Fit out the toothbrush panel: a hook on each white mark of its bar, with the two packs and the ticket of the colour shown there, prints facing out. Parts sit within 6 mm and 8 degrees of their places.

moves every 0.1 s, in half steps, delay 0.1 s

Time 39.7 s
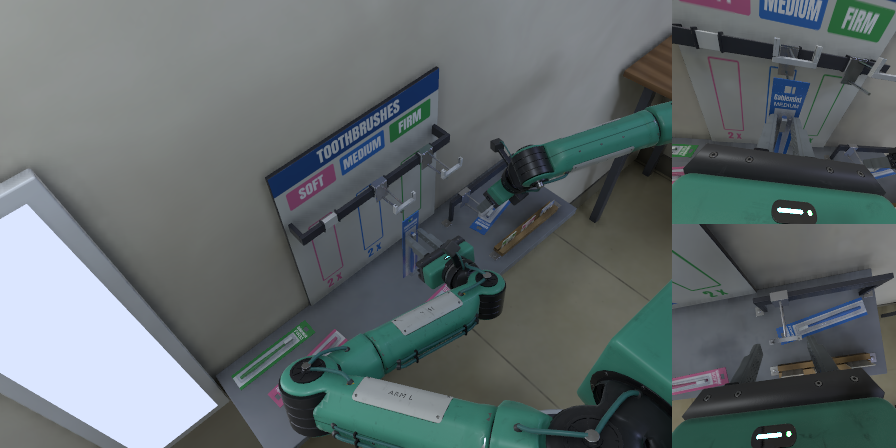C553 R567769465475591532579500561066e673704458 L514735422447522582584500554022e469704323

L480504528
L481500524
L478498529
L472500535e501488510
L474502533e501488510
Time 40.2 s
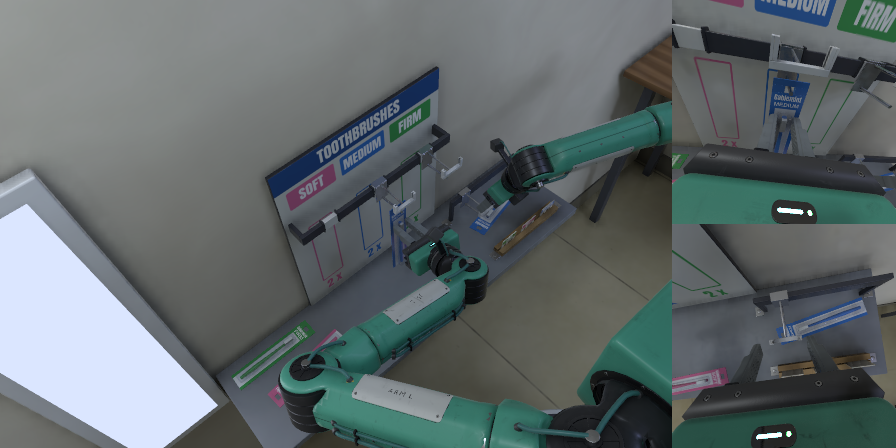C553 R567769465475591532579500561066e673704458 L509735429448522582584499554022e469703324

L480504525e503494509
L490502513
R500498497 L496500501
hold
hold
hold
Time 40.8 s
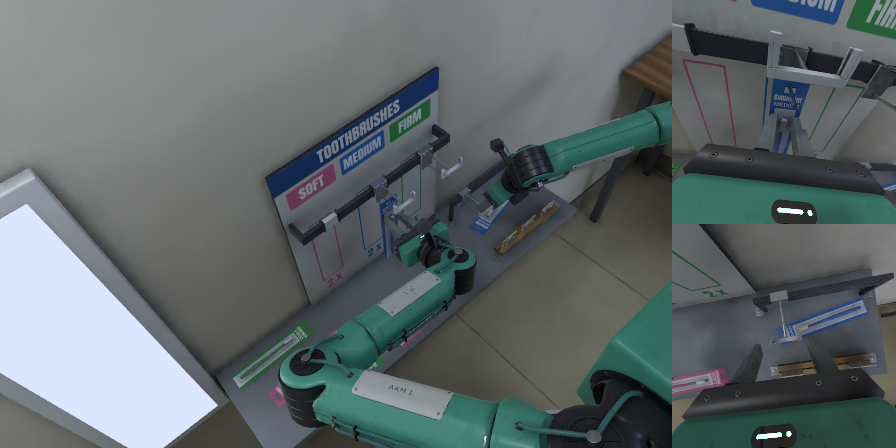C553 R567769465475591532579500561066e673704458 L505736434448522582584499554021e469701325

hold
R497514506501500501500 L500500497500500500514
R494530511
R496538510
R497536506e487512498
R497534500e487512498
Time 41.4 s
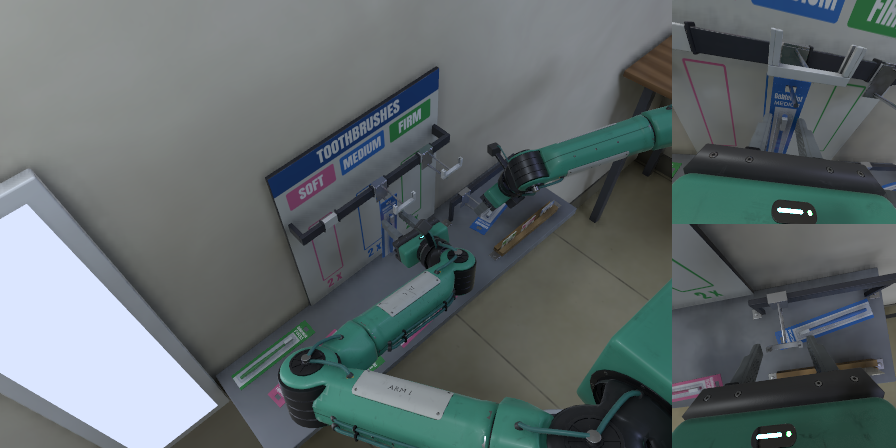C553 R566776467474591532579501561066e672706457 L505737434448522582584499554035e469702325

R499526499e490510498
R500514497
R501504499
hold
hold
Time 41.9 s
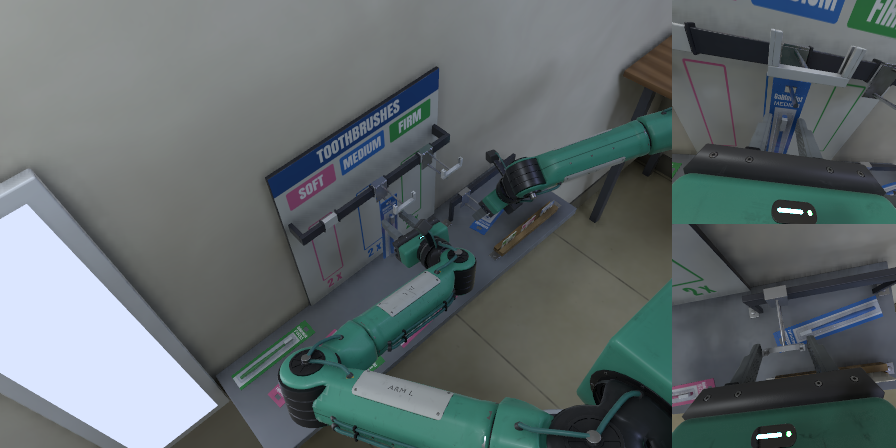C553 R566781468474591533579501561066e670708457 L505736434448522582584499554035e469702325

R500496497501500499497
hold
R500498497500500500497
R501498499
R501498499500500500497
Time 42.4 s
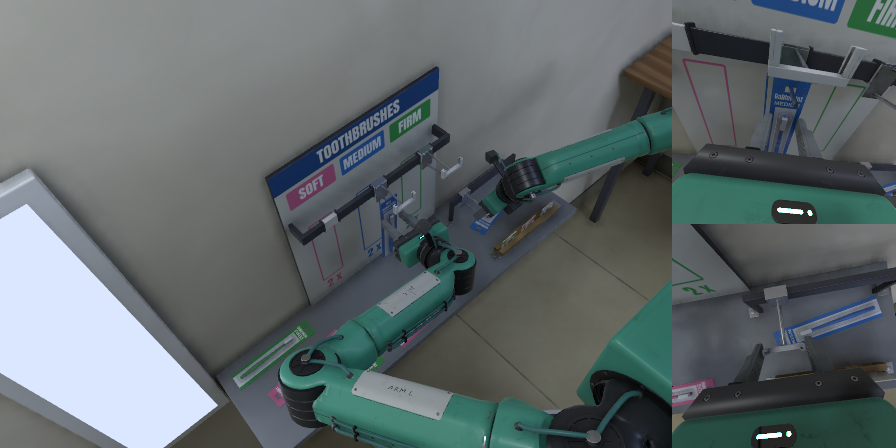C553 R565781467475591533579500561059e670708457 L505736434448522582584499554035e469702325

hold
R500498500500500500497
hold
hold
hold
R501478499501500501494 L515500480
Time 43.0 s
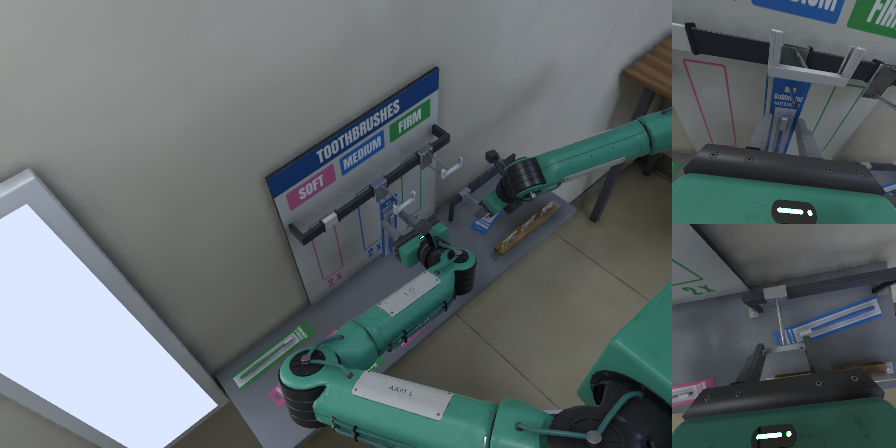C553 R566781467475591532579500561056e670708457 L505736434448522582584499554035e469702325

R500456497 L528502462
R497438494 L532502458504506501500
R495428489 L529502467508514503500
R485416473 L523502478510524504500
R475412454e469468514 L517500483510532507500
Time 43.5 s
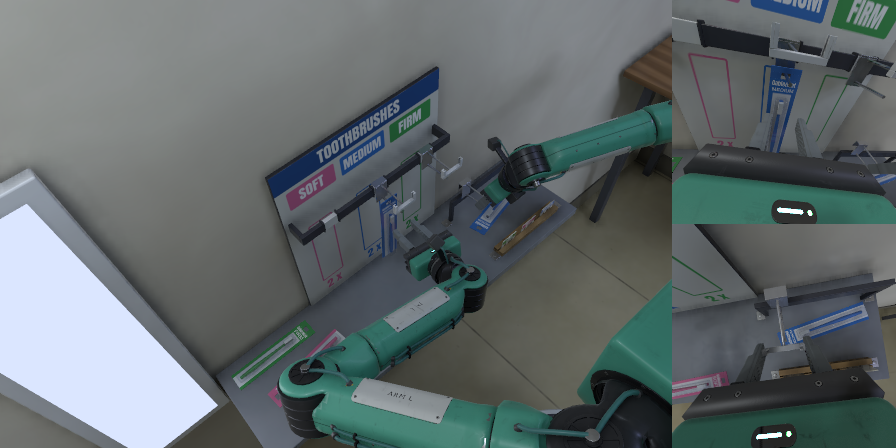C553 R565767466474591533579501561055e672704458 L512737427453518587588499548035e469704322

R464414437e453470515 L514502486510536510500
R459422428e442480512 L510506485508536509500
R456432420 L505512485505538509500
R456438414 L499516484501538510500e480472450
R458446410 L490522484496536513500
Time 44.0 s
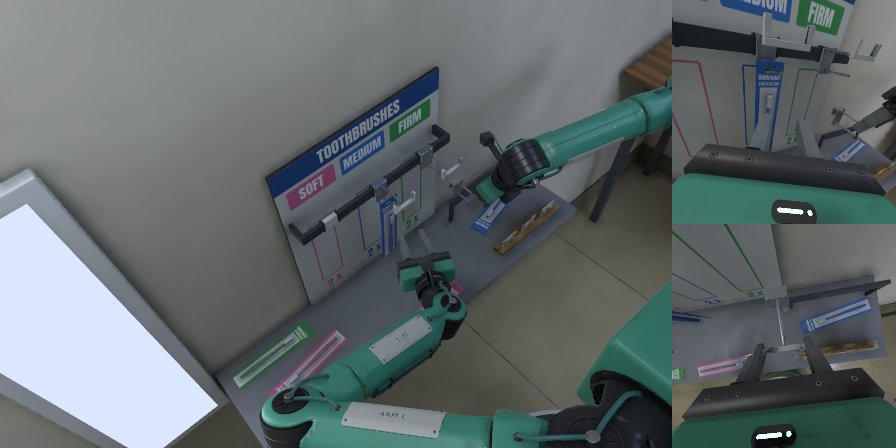C553 R556747448474591533579500561055e660698461 L514740423483509598598505517035e464700309

R457450409 L483530486493536513500
R455452404 L472538485488536514500
R455456404 L462542484484534512500
R452458404e397488482 L452544482480530514500
R454462411e400486477 L448544483479526512500
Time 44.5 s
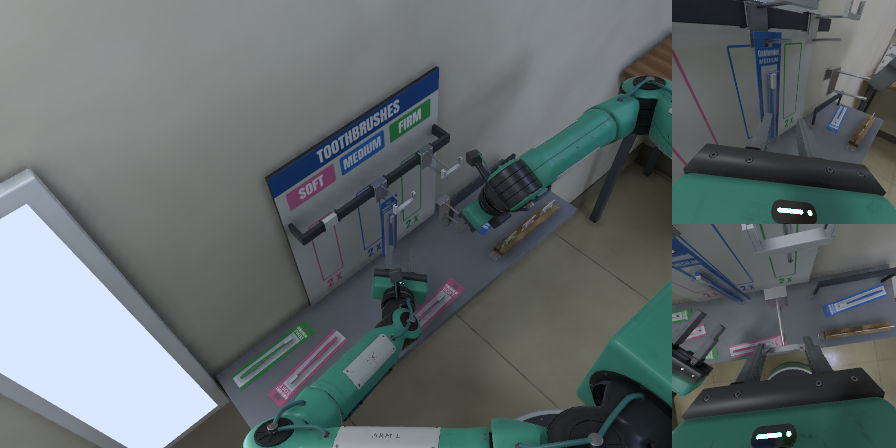C553 R544735423474591533579500561055e636696460 L507749420512519597597516484035e460694296

R463472433e424490479 L459534486481520510500
R475480460e452490485 L473522490486512505500
R485486476e466478491 L483512494490508504500
R486488477e468470492 L486510497491508505500
R484486474e468470492 L492512500493508504500e510550473
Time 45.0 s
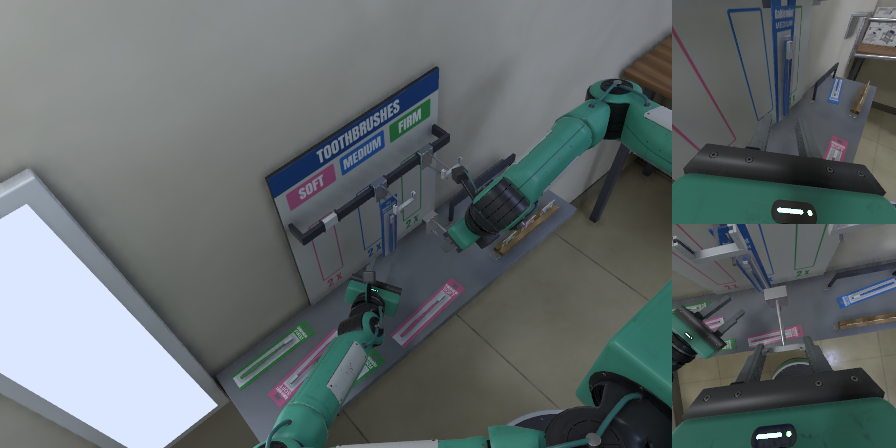C553 R536729409475591533579500561055e617690454 L497757417524534591593520468035e460694288

R484486471e469482488 L489512497493508504500e524588455
R468480464e454480481 L466522488486508508500e531596448
R444468451e428452469 L442532478477512514500e523564467
R422458448e415442457 L433538476473516515500e509522495
R407454459e419454450 L433538476470518515500e498496513
